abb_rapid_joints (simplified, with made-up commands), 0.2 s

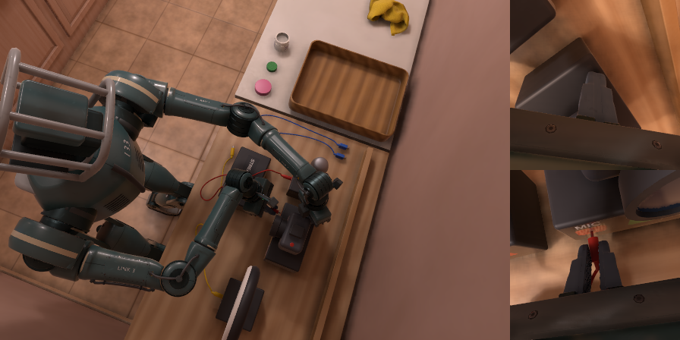R joints 79 -5 -89 79 -135 87 86, 521 111 51, 57 -1 -82, -3 -100 0, 11. L joints 78 15 -60 53 -112 89 76, 645 114 89, 18 -19 -97, 67 -70 26, 0. Torso joints 308. Base. Camera 495 -166 1171, -6 32 -94, 94 34 5
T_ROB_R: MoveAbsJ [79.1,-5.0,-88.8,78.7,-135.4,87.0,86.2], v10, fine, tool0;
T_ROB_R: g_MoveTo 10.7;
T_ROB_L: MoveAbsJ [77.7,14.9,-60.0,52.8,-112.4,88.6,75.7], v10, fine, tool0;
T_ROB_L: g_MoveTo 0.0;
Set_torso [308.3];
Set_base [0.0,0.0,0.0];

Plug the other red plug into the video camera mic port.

T_ROB_R: MoveAbsJ [79.3,-4.9,-88.7,78.4,-135.7,86.9,85.9], v20, fine, tool0;
T_ROB_R: g_MoveTo 0.5;
T_ROB_L: MoveAbsJ [77.0,14.5,-60.4,51.8,-112.7,87.9,75.2], v40, fine, tool0;
